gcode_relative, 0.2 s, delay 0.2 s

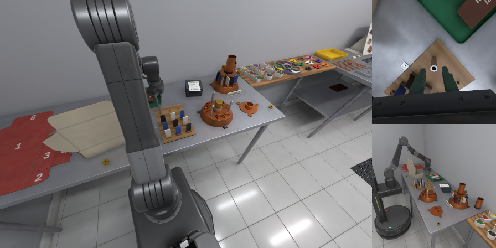R 536 -157 106, 0 0 -100, 71 -71 0, 32. Base. Head -26 49. Camera -99 -34 636, 58 -28 -76, -43 -90 0

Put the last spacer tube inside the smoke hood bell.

G91 G1 X0.1 Y0.0 Z-11.0
